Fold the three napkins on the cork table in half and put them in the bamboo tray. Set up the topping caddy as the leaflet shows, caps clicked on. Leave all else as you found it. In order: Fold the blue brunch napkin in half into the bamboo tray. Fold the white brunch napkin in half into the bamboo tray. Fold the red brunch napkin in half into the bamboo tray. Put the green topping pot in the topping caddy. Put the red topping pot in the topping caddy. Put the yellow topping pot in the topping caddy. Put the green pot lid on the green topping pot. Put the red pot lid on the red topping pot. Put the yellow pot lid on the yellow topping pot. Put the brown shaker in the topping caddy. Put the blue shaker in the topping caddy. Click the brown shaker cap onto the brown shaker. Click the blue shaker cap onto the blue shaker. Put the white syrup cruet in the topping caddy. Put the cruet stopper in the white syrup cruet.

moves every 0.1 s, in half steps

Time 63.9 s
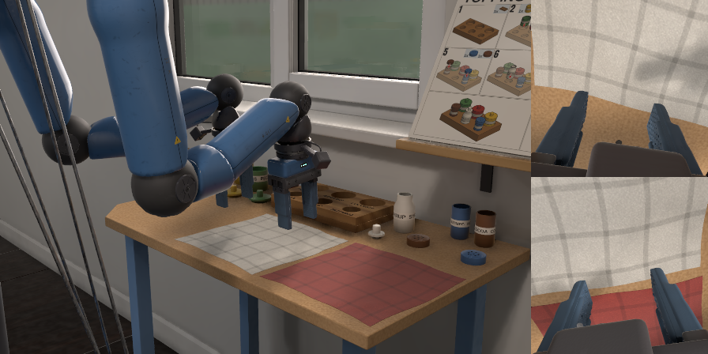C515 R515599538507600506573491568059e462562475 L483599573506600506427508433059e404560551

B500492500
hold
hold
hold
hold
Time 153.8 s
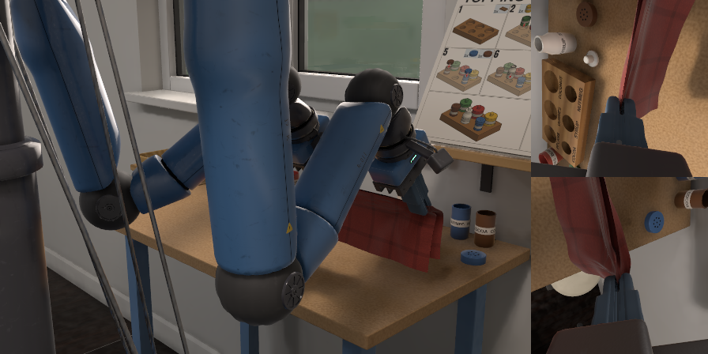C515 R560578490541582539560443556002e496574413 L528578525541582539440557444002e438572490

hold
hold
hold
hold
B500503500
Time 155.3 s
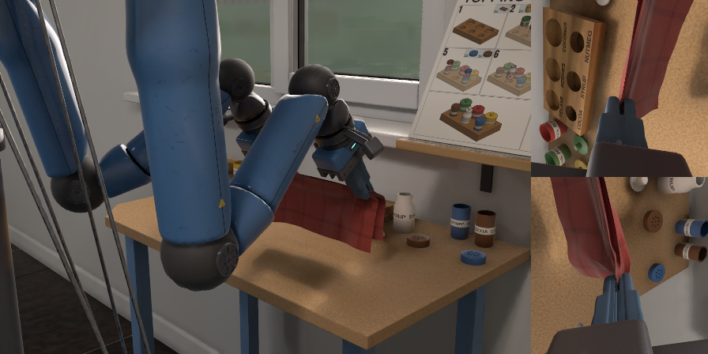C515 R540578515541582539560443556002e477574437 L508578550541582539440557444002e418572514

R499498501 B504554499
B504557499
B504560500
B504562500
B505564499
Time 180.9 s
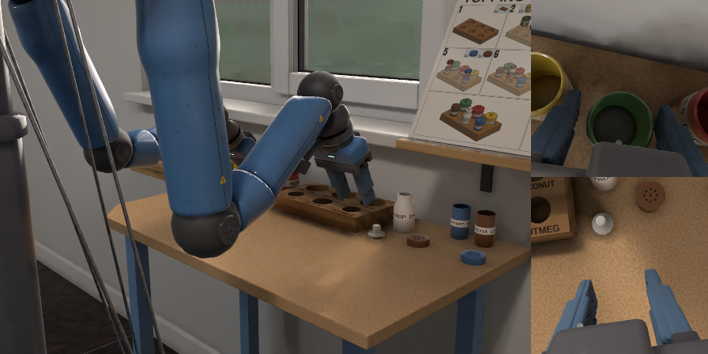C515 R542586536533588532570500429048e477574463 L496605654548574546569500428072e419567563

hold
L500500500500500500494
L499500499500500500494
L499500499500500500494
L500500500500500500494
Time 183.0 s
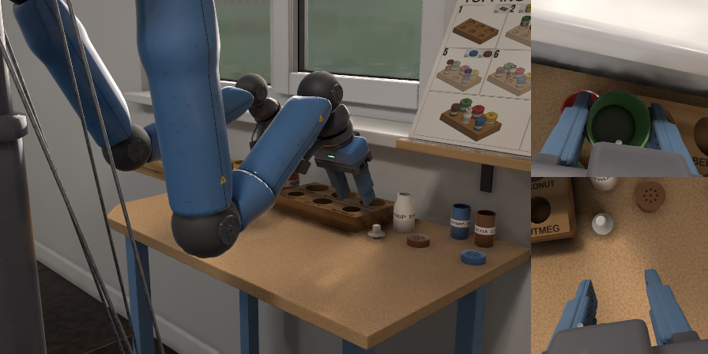C515 R542586536533588532570500429048e477574463 L522587630548575546569501427055e431564558

L562518457
L544524470
L524526484
L507520496
L500510500
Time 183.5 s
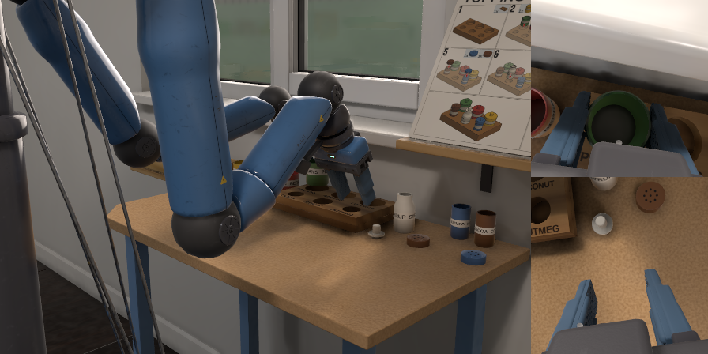C515 R542587536533589532570500429048e477574463 L533593623548574546569500427055e436563557

L499502499
hold
hold
L500500500
L500504500
L500506500
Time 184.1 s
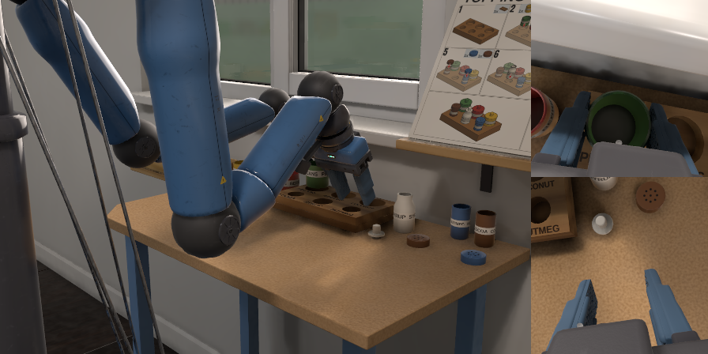C515 R542587536533588532570500429048e477574463 L533594623548574546569500427055e436563557

L500508500
L499510499
L499510499
L500510500
L500510500
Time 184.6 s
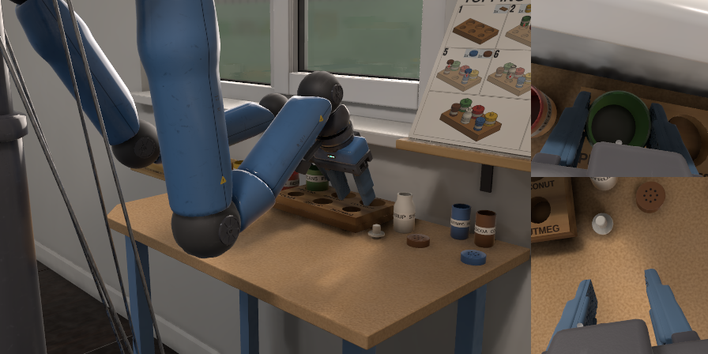C515 R542586536533588532570500429048e477574463 L533597623548574546569500427055e435563556

L500510500
L500510500
L500508500
L500508500
L499508499
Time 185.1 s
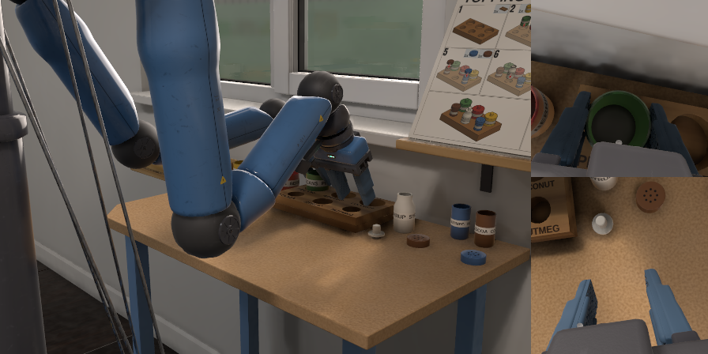C515 R542586536533588532570500429048e477574463 L533600623548574546569500427055e435563556

L500500500
hold
hold
hold
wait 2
L500498500500500500515
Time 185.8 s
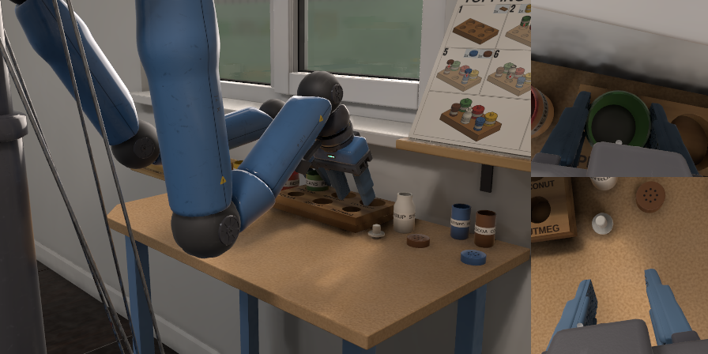C515 R542586536533588532570500429048e477574463 L533600623549574546569500427055e435563556

L497500500
hold
hold
L500498500
hold
hold
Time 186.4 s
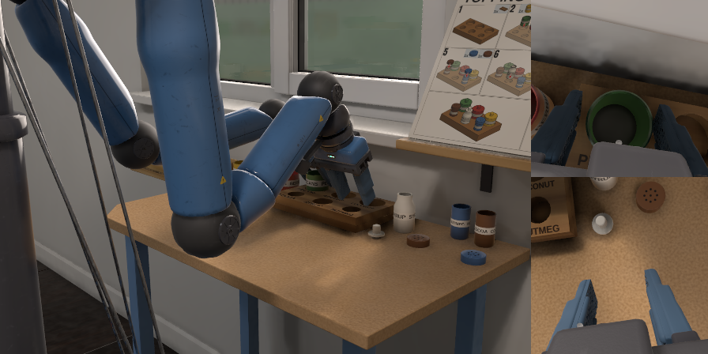C515 R542586536533588532570500429048e477574463 L533600623548574546569500427070e435563556

L499496499
L491482489
L481466479
L468458475499500499500
L456458480
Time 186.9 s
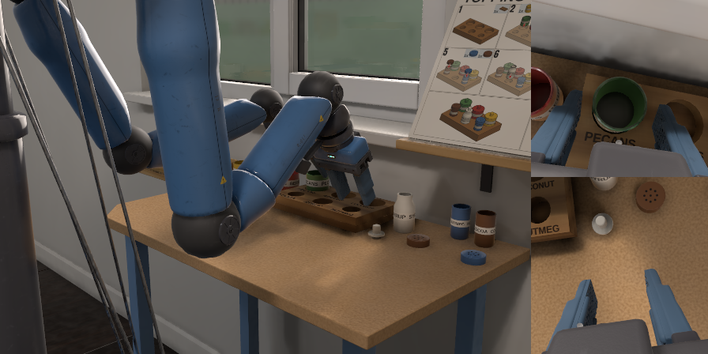C515 R542587536533588532570500429048e477574463 L527593619549574546568499427070e431565554

L438472505
L426486535
L434502556
L448514561
L465522555
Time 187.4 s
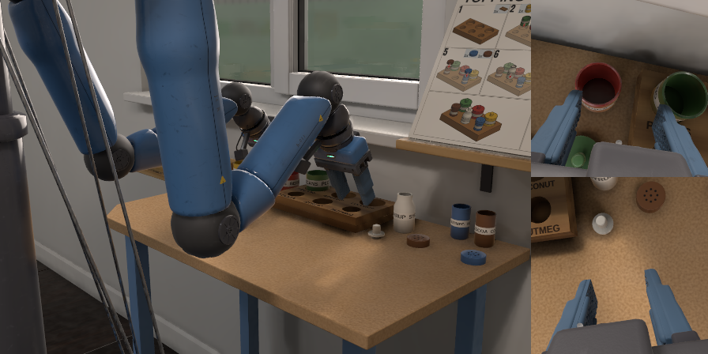C515 R542586536533588532570500429048e477574463 L511591628549574545568499427070e422569554

L479520543
L489510523
hold
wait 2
L500500500
hold
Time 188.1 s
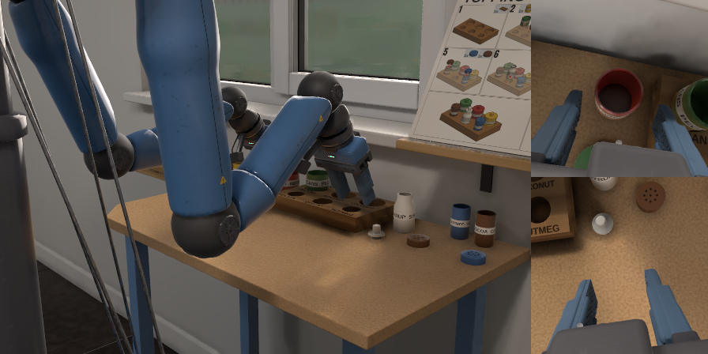C515 R542586536533588532570500429048e477574463 L509594634549574545568499427070e421568556

L504506504
L510514510
L516522515
L519528518
L520530519503500500500
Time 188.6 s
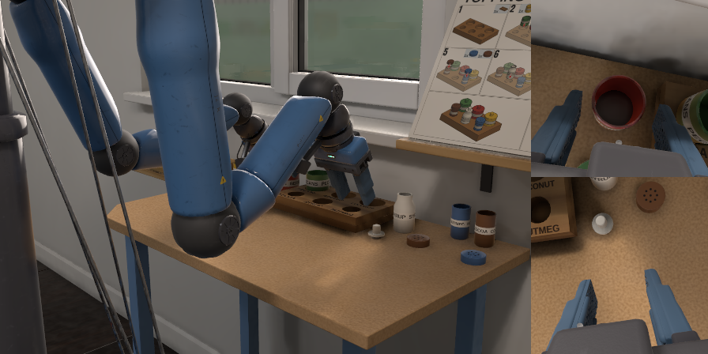C515 R542586536533588532570500429048e477574463 L512599637549574545569499427070e424567558

L520530519
L516522515
L510516510
L506508505
hold
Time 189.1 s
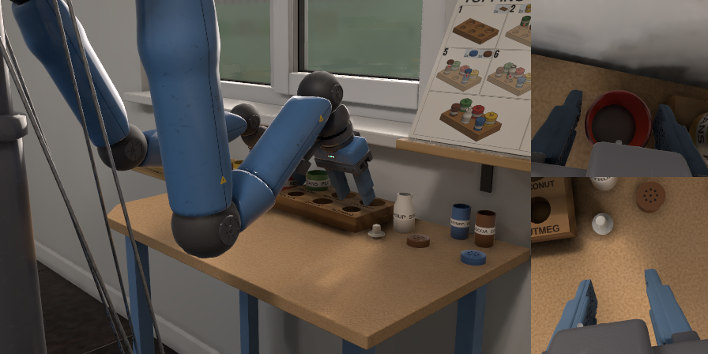C515 R542586536533588532570500429048e477574463 L516605641549574546569500427070e427565561

hold
L499498499500500500494
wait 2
L500500500
hold
L500500500500500500494
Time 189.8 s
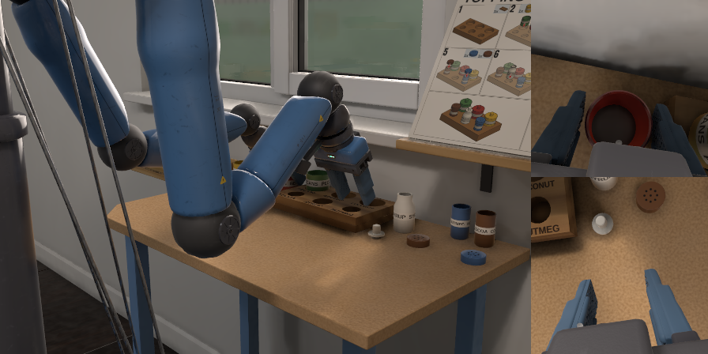C515 R542586536533588532570500429048e477574463 L516605641549574546569500427058e427565561

hold
L500498500500500500494
hold
L500498500500500500494
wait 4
L499482499
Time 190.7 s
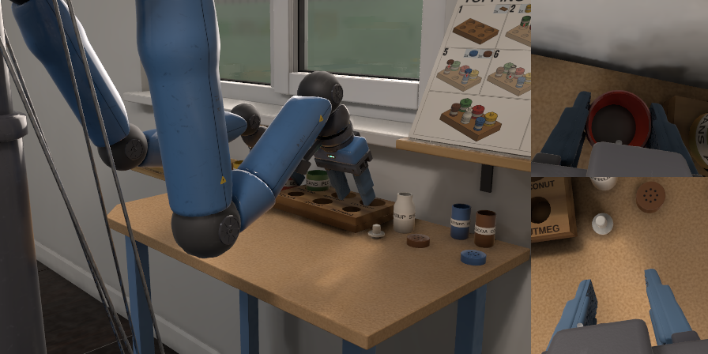C515 R542586536533588532570500429048e477574463 L516605641549574546569500427055e427565561

L500460497499498501500
L501438493
L504426484
L510430471
L523442458
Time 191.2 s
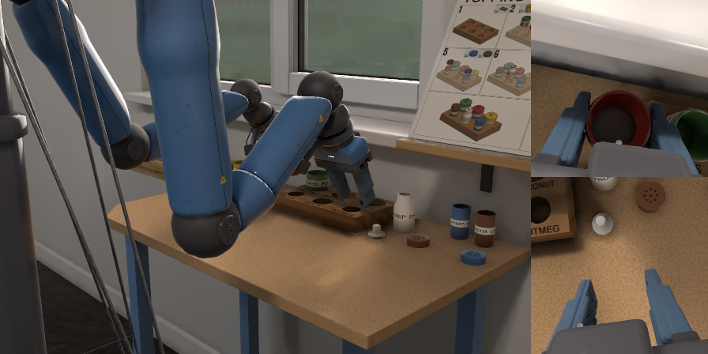C515 R542586536533588532570500429048e477574463 L517589637548575546569500428055e429564561

L538462448
L549480439
L559490435
L562496435
L562498437
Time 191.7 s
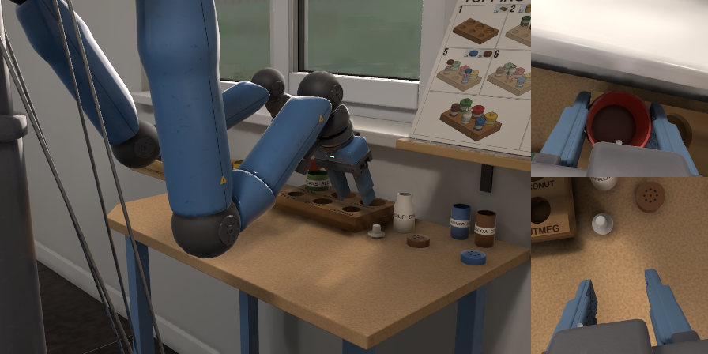C515 R542587536533589532570500429048e477574463 L531583621548575546569501428055e436563556

L562502440499502499500
L562516446
L558528453
L539538471
L518540487
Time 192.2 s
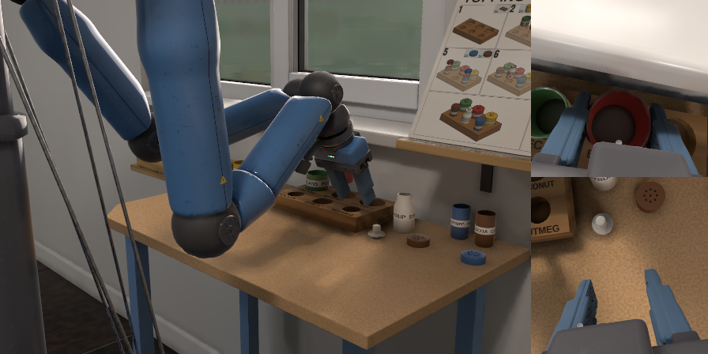C515 R542587536533588532570500429048e477574463 L546589607548575546569500428055e444559553

L504534496
L500522500
L500510500
hold
L499498499
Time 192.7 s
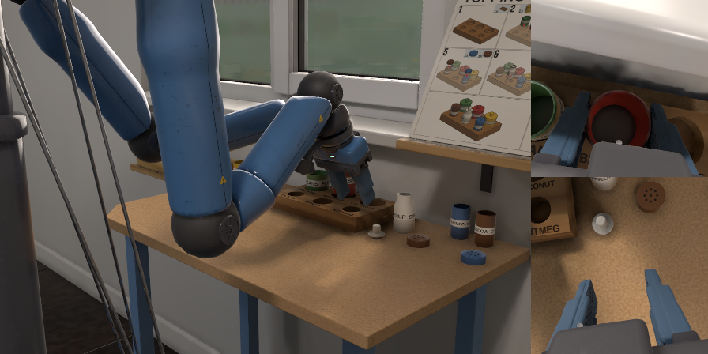C515 R542586536533588532570500429048e477574463 L547594607549575546569500427055e444559552

hold
hold
L500502500
L500508500
L500510500
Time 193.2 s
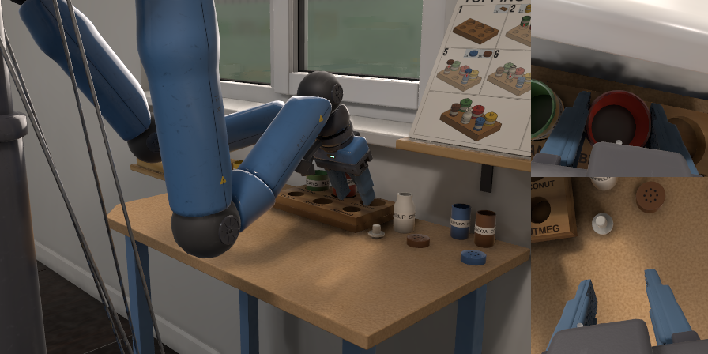C515 R542586536533588532570500429048e477574463 L547595607549575546569500427055e444559552

L499510499
L500508500
L500508500
L500508500
L500510500
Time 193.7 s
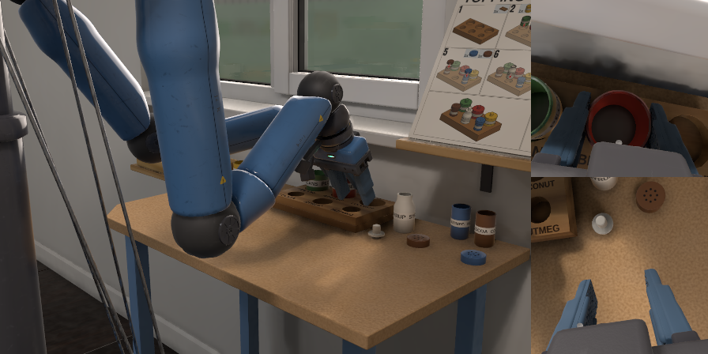C515 R542586536533588532570500429048e477574463 L547598607549575546569500427055e444559552

L500508500
L500508500
L500508500
L500508500
hold
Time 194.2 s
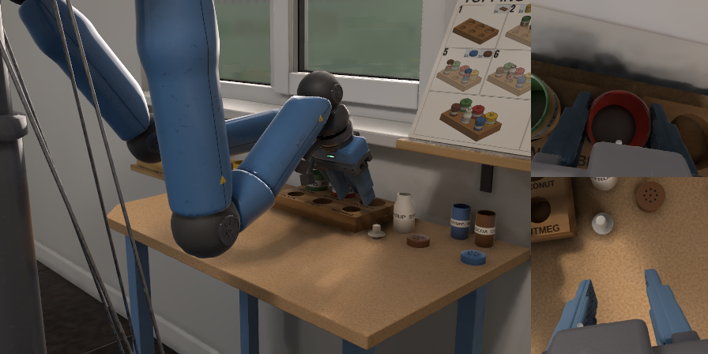C515 R542586535533588533570500429048e477574463 L547600607549574546569500427055e444559552

L500500500
hold
hold
hold
hold
hold
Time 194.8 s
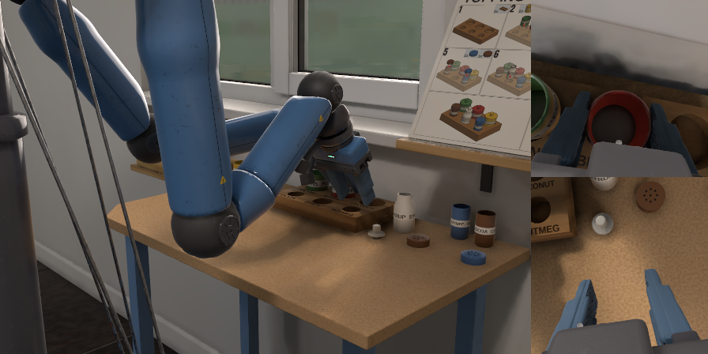C515 R542586536533588532570500429048e477574463 L547600607549575546569500427055e444560552

L500500500500500500515
hold
hold
hold
hold
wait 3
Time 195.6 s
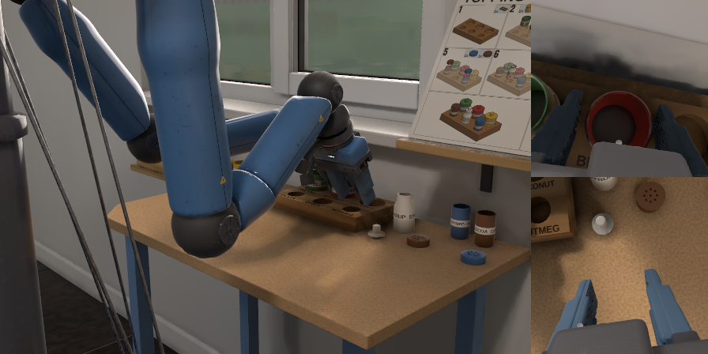C515 R542586536533588532570500429048e477574463 L547600607549574546569500427070e444560552

L490484490
L478466482
L471456475
L463456478
L445462503
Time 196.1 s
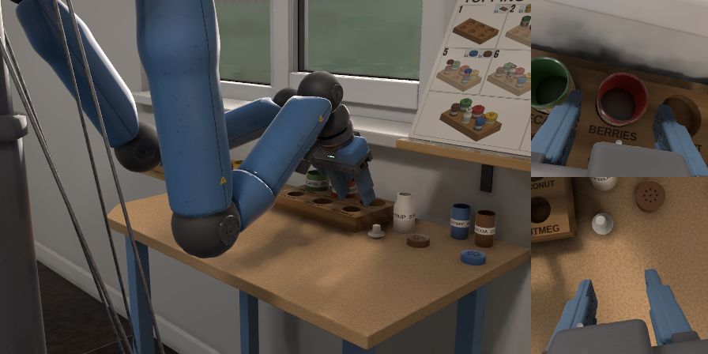C515 R542586535533588533570500429048e477574463 L539590602549574546569500427070e438563549

L429472532501498501500
L431486550
L438496557500500500500
L441500560
L444500560
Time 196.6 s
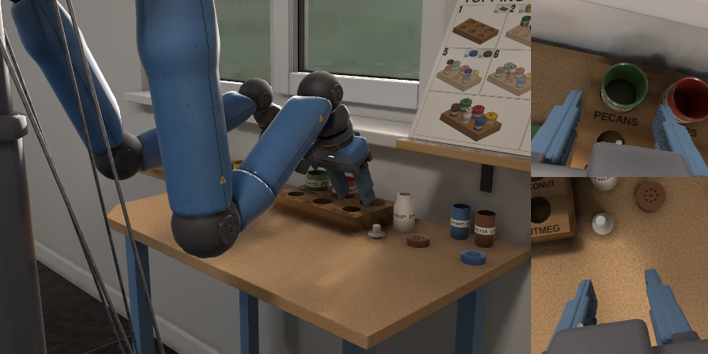C515 R542586536533588532570500429048e477574463 L521588617548574546569500427070e427567551

L444502560
L442502561
L441502563
L441502563
L442502561
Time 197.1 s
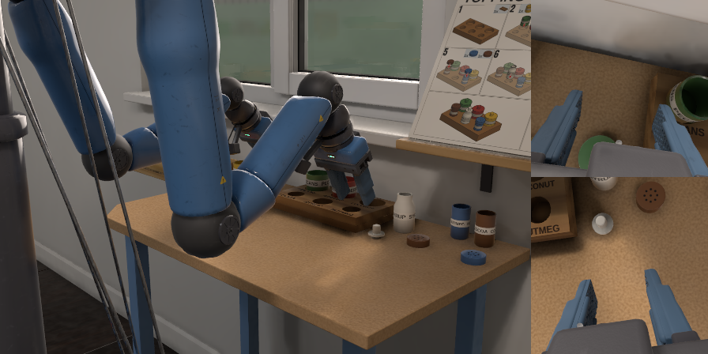C515 R542586536533588532570500429048e477574463 L505589634548574546569500427070e421569555

L442502561
L442504561
L442504561
L444506560
L445508561
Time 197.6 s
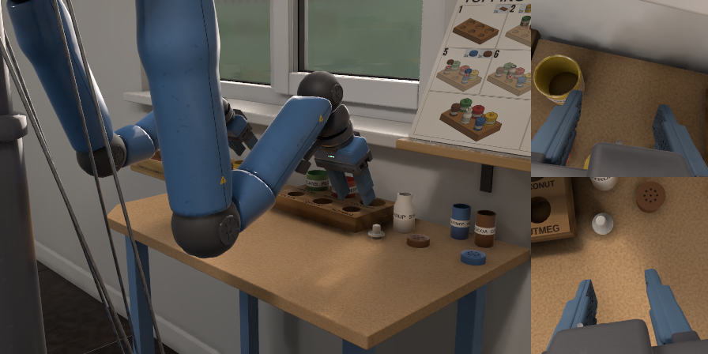C515 R542586536533588532570500429048e477574463 L490590649549574546569500427070e416568560

L449512562
L455514562
L465514552
L476510535
L488504519
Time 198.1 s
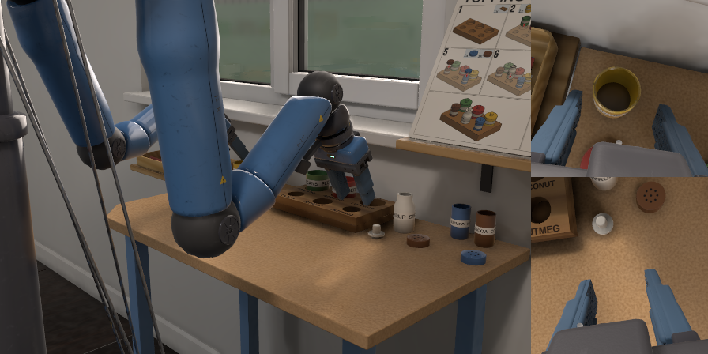C515 R542586536533588532570500429048e477574463 L479594665549574546569500427070e415566568

hold
hold
hold
hold
L504506504
